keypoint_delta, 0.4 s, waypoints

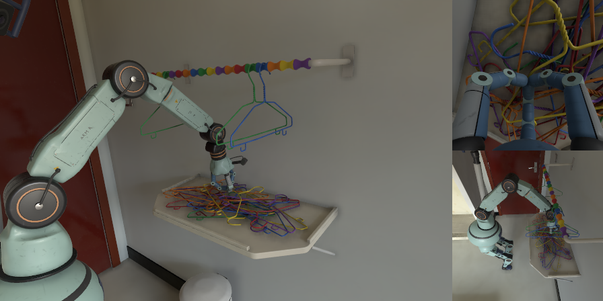R -24 445 1019, 16 97 17, -60 23 -76, 1, tips 0 -9 133, 7 5 133, -6 5 134. Base. Camera 490, -2 27 96, 100 7 0

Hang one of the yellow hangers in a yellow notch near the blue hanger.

R496472476493497512500497519t500507495i491493492m509493492 B500500500
